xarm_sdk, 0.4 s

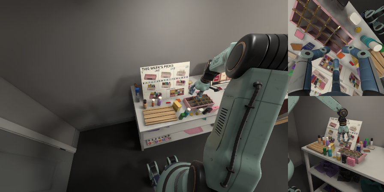R 415 -313 130, 3 -3 -100, -16 99 -3, 36, tips 0 -26 147, 23 13 147, -23 13 146. Base. Camera 48 191 693, 62 -16 -77, -25 -97 0
arm.set_servo_cartesian([414.7, -312.5, 129.8, -178.1, 1.4, -170.5])
arm.set_gripper_position(218)
arm.move_thumb(0.0, -26.2, 146.7)
arm.move_index(22.7, 12.7, 146.7)
arm.move_middle(-22.9, 13.3, 146.2)
base.move(0.0, 0.0, 0.0)

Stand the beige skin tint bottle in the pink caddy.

arm.set_servo_cartesian([432.2, -213.6, 129.8, -178.6, 0.8, -157.3])
arm.set_gripper_position(222)
arm.move_thumb(0.0, -26.4, 146.7)
arm.move_index(23.2, 12.8, 146.6)
arm.move_middle(-23.3, 13.7, 146.1)
